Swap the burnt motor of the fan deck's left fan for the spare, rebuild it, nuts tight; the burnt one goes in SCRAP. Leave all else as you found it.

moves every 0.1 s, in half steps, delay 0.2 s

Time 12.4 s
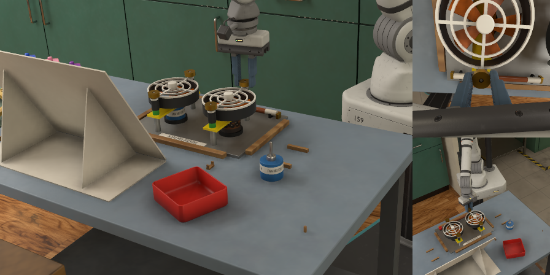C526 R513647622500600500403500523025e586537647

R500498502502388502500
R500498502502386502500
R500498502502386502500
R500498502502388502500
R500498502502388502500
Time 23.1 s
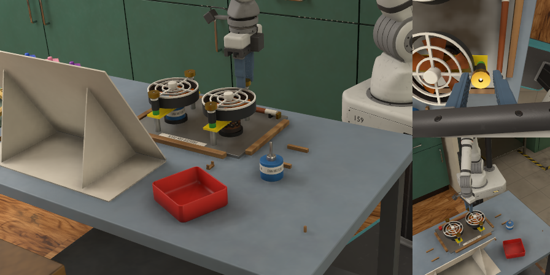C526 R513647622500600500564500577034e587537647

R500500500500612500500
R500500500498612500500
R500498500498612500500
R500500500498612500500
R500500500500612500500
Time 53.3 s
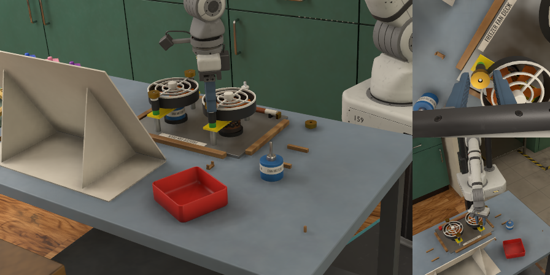C526 R493647592500600500494500600034e567548631

R500500500498612500500
R500500500498612500500
R500500500498612498500
R500500498500612498500
R500500500500612500500
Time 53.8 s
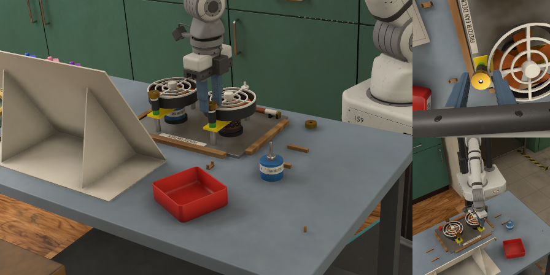C526 R493647592500600500572500569034e567548631

R502500500500612500500
R502498500498612500500
R500500500498612500500
R500500500500612500500
R500500500500612498500
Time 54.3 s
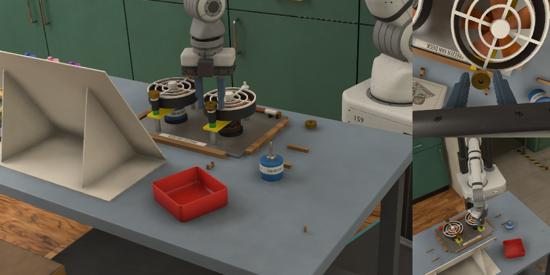C526 R493647592500600500593500463034e567547631

R500498500498612498500
R500500502498612500500
R500500502500612500500
R500500500500614500500
R500500498498614500500
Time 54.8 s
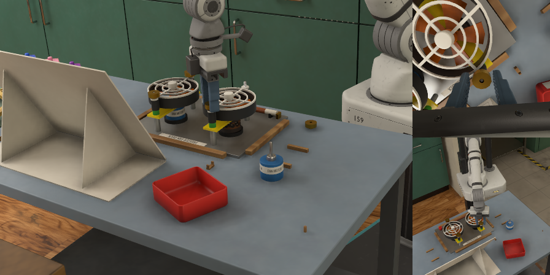C526 R493647592500600500515500401034e566548631

R500498500498612500500
R500498500500612500500
R500500500500612500500
R502500500498612500500
R500500502498612500500
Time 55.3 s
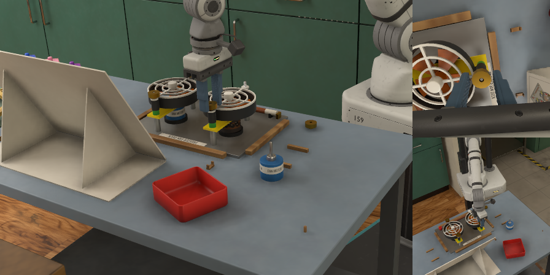C526 R493647592500600500428500430034e567548631

R500500500498612500500
R500500500500612500500
R502498500500612498500
R500498500498588500500
R500500500500544500500
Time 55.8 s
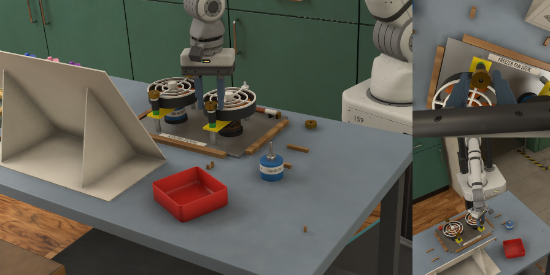C526 R493647592500600500404500527034e567548631

R500500500
R500500500500500500500
R500500500500498500466
hold
hold
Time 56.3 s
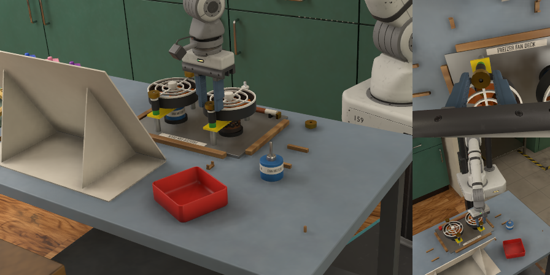C526 R493647592500600500422500563034e566548631

hold
hold
hold
R500500500500476500500
R500500500500430500500
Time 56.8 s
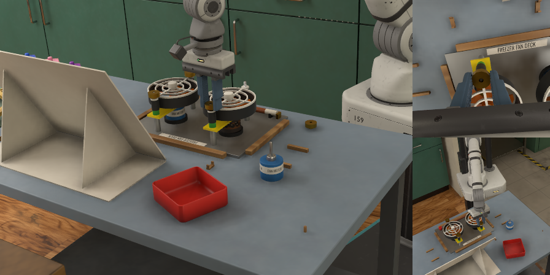C526 R493647592500600500422500562025e566548631

R500500500500398502500
R500500500500390502500
R500500500500388500500
R500500500500388500500
R500500500500388502500
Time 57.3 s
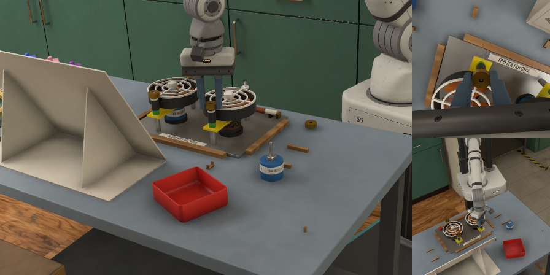C526 R493647592500600500400500492025e566548631

R500500500500388502500
R502500500500388502500
R502500500500388502500
R502500500500386502500
R502500500500386502500
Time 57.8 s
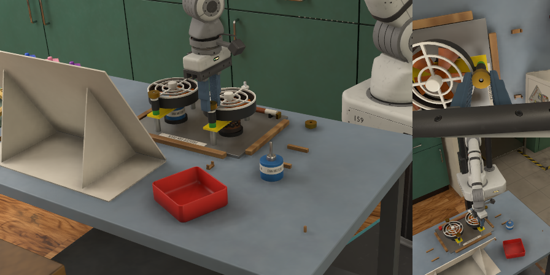C526 R493647592501600500447500415025e566548631

R502498502502388502500
R502498502502388502500
R502498502502388502500
R502498502502388500500
R502498502502388500500
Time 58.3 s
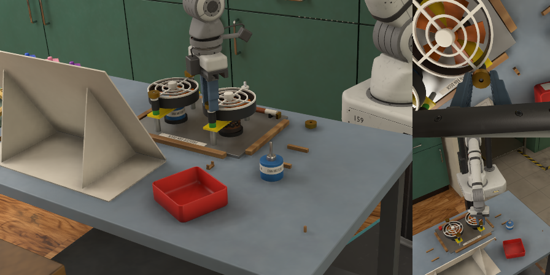C526 R493647591500600500547500412025e566548631

R502498502502388502500
R502498502502386502500
R502498502502386502500
R499498504502388502500
R499498504502388502500
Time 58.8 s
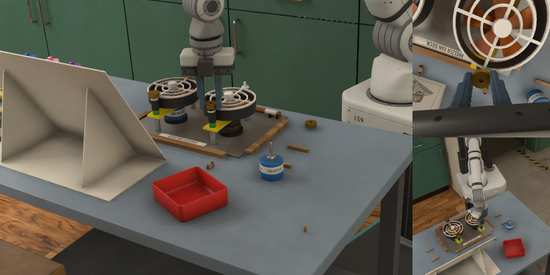C526 R493647591501600499600499497025e566548631

R499498504502388502500
R500498502501388504500
R500498502499388504500
R500498502500388502500
R500498502500412502500
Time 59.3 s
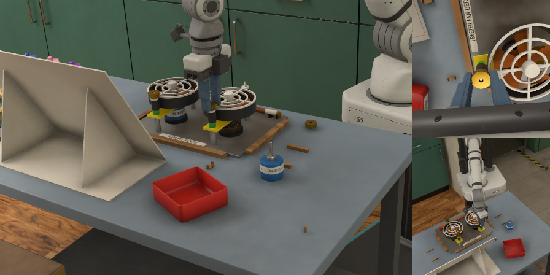C526 R493647591501600500544500590025e566548631

R500498502500456502500
hold
hold
R500498502500500502510
R500498502500500502509
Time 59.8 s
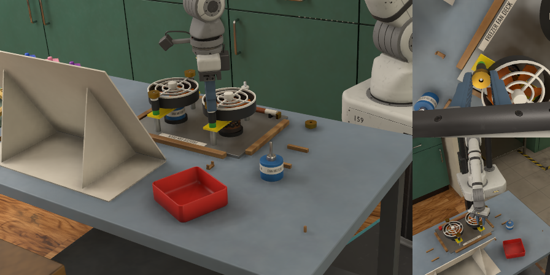C526 R493647592501600500494500600025e567548631

hold
hold
R500500500500508500500
R500500500500548500500
R500500500500590500500
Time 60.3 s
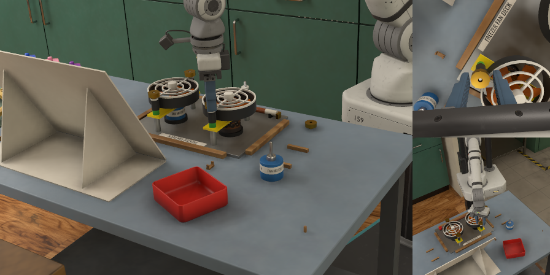C526 R493647592500600500496500600034e567548631

R500500500498608500500
R500500500498610500500
R500500500500612500500
R500498500500612500500
R500500500500612498500
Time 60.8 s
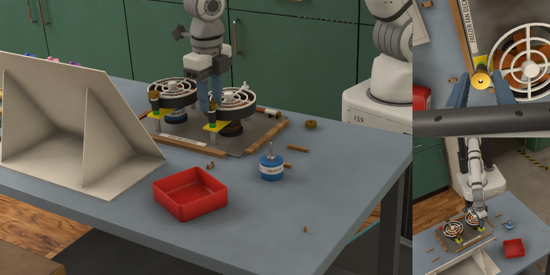C526 R493647592500600500572500570034e567547631

R500500500498612498500
R500500500498614500500
R500498500500614500500
R500500500500612500500
R500500500500612500500
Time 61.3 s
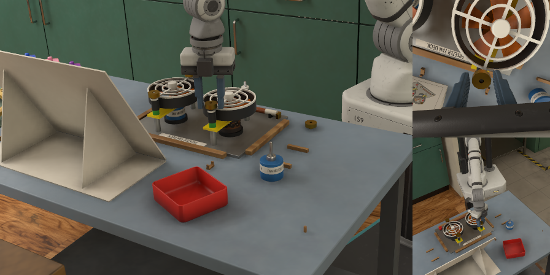C526 R493647592500600500596500472034e567548631

R502500500498612500500
R500498500498612500500
R500500500498612498500
R500500500500612498500
R500500500500612500500
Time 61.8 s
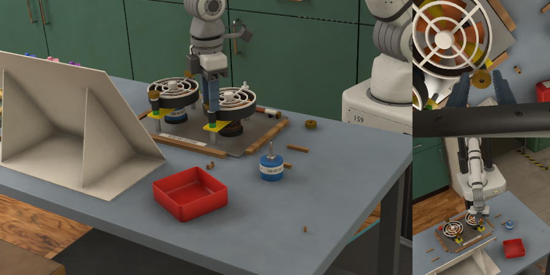C526 R493647592500600500524500403034e567547631

R500500500500612500500
R500500500498612500500
R500500500498612500500
R502498500500612500500
R502498500500612500500
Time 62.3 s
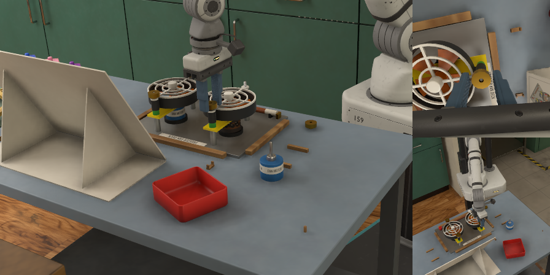C526 R493647592500600500422500438034e567548631

R500500500498612500500
R500500500498612500500
R500500500500612500500
R500500500500606500500
R500500500500566500500
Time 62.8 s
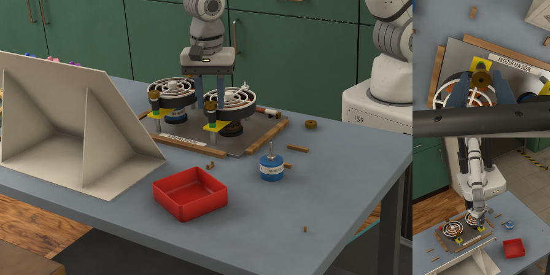C526 R493647592500600500404500527034e567548631

R500500502500524500500
hold
R500498500500500500466
hold
hold
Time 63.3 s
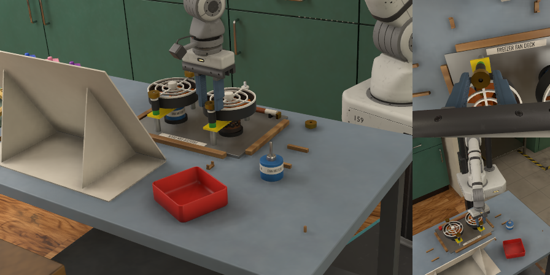C526 R493647592500600500422500563034e567548631

hold
hold
hold
R500500500500492500500
R500500500500454500500
